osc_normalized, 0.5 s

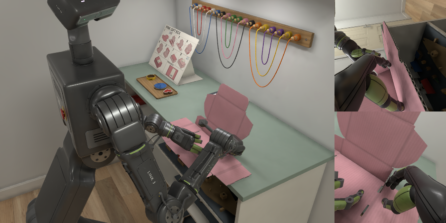R 481 -147 865, 5 32 -95, 97 19 12, 29, tips 15 25 124, 23 69 125, 6 70 125, -10 40 66, -21 39 59. L 436 -28 836, 84 -1 -54, -3 100 -7, 96, tips 15 9 123, 23 -99 126, 6 -106 126, -10 -40 66, -21 -39 59. Base. Camera -152 -862 1614, 40 76 -51, 88 -48 -2

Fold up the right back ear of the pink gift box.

[0.091, 0.305, -0.015, 0.043, -0.241, -0.070, 0.36, 0.000, 0.000, 0.000, 0.000, 0.000, 0.000, 0.000, 0.000, 0.000, 0.000, 0.000, 0.000, 0.000, 0.000, 0.000, -0.001, 0.002, 0.001, 0.000, 0.000, 0.000, -0.94, 0.000, 0.000, 0.000, 0.000, 0.000, 0.000, 0.000, 0.000, 0.000, 0.000, 0.000, 0.000, 0.000, 0.000, 0.000, 0.000, 0.000, 0.000]
